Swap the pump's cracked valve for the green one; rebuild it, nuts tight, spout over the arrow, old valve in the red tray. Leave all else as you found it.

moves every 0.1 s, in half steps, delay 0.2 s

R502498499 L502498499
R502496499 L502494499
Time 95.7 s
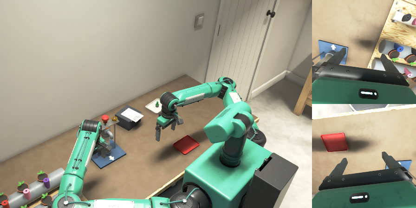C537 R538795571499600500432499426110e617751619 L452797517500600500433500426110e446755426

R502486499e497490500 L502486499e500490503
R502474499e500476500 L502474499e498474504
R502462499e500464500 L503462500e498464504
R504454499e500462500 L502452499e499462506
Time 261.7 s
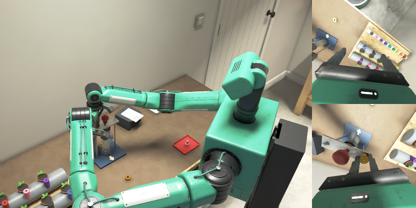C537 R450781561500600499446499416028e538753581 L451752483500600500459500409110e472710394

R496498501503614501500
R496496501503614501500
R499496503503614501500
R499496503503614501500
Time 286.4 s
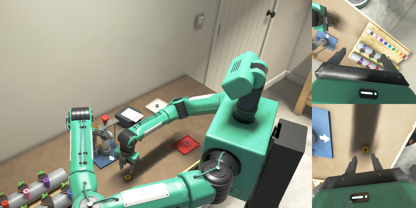C537 R491820530498600500591502459044e559769596 L450752483500600500459501409110e472710394

R503498501500500500500
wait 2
R503516501500520500500
R504536500498538501500
R506552500497536499500
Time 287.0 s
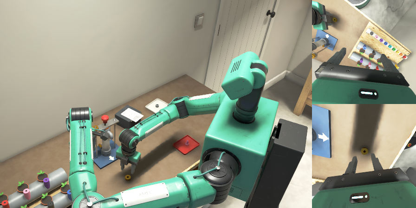C537 R491821531498600500590501456044e559770595 L450752483500600500459501409110e472710394

R504554500500526500500e510522487
R503548501500514500500
R503534501
R503516501
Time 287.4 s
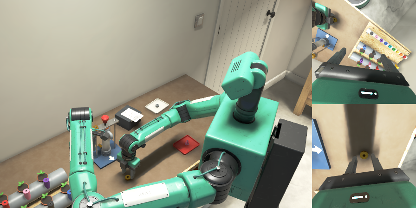C537 R492832531499600499579500439044e562775593 L450752483500600500459500409110e472710394

R502502499501500502460
R502498499501500502460
R502498499500500500460
R503498501500500500472
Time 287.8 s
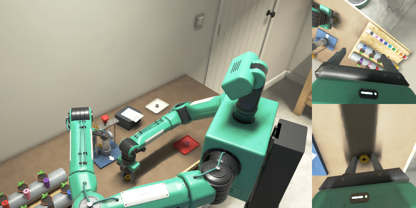C537 R492835530499600499579501438029e563776592 L450752483500600500459501409110e472710394

hold
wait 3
R501476504
R502452510500492500500
R502430532500464500500
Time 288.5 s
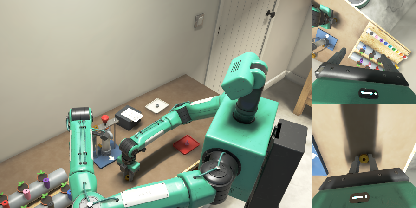C537 R492833531499600499579501438028e563776593 L450752483500600500459501409110e472710394

R504420552499436498500
R503414566499422498500
R502414568499418498500
R502416568499418498500
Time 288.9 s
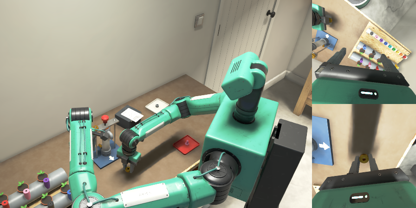C537 R492819538499600499594501466028e562765603 L450752483500600500459501409110e472710394

R497414568500416500500
R489416569500416500500
R481418570500416500500
R474422569500416500500
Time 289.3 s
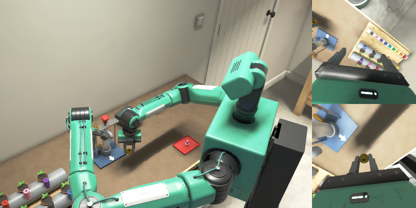C537 R492802552499600499596501527028e563750614 L450752483500600500459500409110e472710394

R467422567500414500500
R460426566500416500500
R455428564501418502500
R456438557501426502500
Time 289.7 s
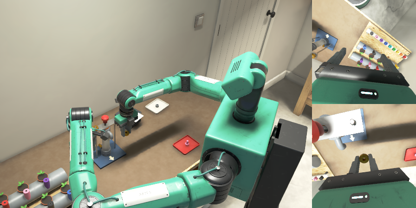C537 R484783569500600499557501582028e563737619 L450752483500600500459500409110e472710394

R461446548501436502500
R473462535500454500500
R483474522501470502500
R493486509501486502500
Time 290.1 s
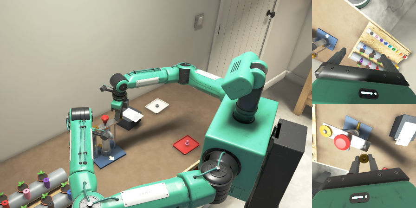C537 R476773578499600499518501598028e560729619 L450752483500600500459500409110e472710394

hold
hold
hold
hold
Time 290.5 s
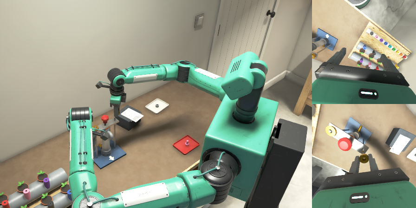C537 R474771580499600500509500600028e559728619 L450752483500600500459500409110e472710393

hold
R503498501
hold
hold
R502498499498498501500
hold
R504498499500500500500
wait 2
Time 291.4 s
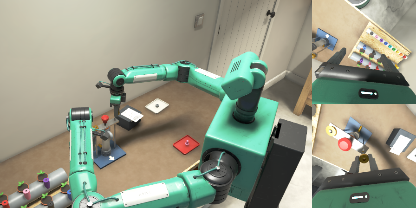C537 R474771580499600499508501600028e560729619 L450752483500600500459500409110e472710393

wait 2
R500500500
R498502501
R496506500
R496506500
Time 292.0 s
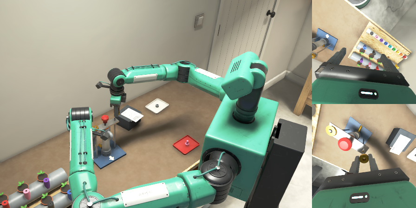C537 R474771580499600499508501600028e559729619 L451752483500600500459500409110e472710393

R496508500
R496506500e491498493
R497506499e491494495
R497506499e491500493
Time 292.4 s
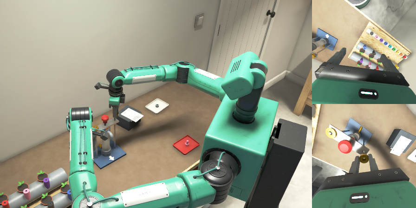C537 R472773580499600499508501600028e558729618 L450752483500600500459500409110e472710393

R497508499
R500508500500500500500
R503508501
R502508499
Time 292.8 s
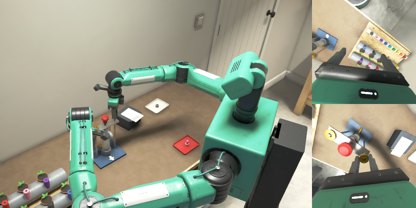C537 R471775580499600499508501600028e558729617 L450752483500600500459500409110e472710393

R502510499
R502510499
R504508500
R504508500
